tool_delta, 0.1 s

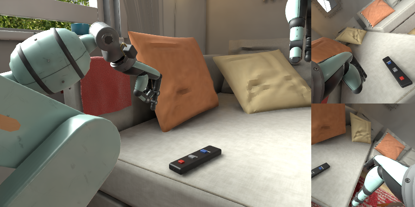R 255 8 406, 0 100 0, 60 0 80, 96, tips 15 -12 123, 21 106 124, 4 106 125, -13 107 122. L -12 136 594, 9 99 9, -69 13 -71, 0, tips 21 -44 80, 18 -46 124, 6 -43 74, -10 -40 66. Camera 284, -1 21 98, 100 3 0

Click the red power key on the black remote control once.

R500500500500500500500 L540510524507501507500t500500500i500498500m500500500r500500499
